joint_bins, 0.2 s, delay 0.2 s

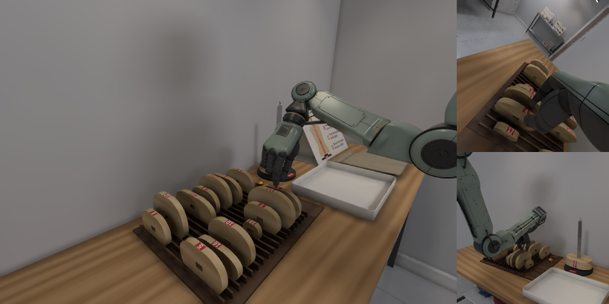R joints 16 8 104 40 -109 -87, 505 0 139, 9 -1 -100, 11 99 0, 11, tips 19 34 149, 20 77 150, 8 52 89, -13 48 79. Torso joints 741. Camera 285 552 416, 57 -76 -31, -81 -59 -2

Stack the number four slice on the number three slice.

128 126 122 127 134 123 25 128 128 128 128 128 128 128 128 128 128 128 128 128
